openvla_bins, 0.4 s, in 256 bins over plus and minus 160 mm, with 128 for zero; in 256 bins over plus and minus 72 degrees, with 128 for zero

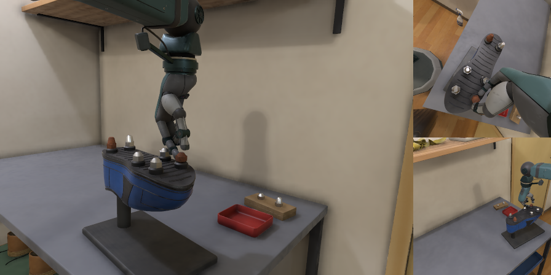R -49 19 524, 29 89 -36, -44 46 77, 11, tips 15 28 124, 15 65 125, 6 44 74. Base. Camera 328, 4 -98 -17

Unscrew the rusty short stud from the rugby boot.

134 128 128 124 212 143 33 128 128 128 128 129 128 128 128 128 128 128 128
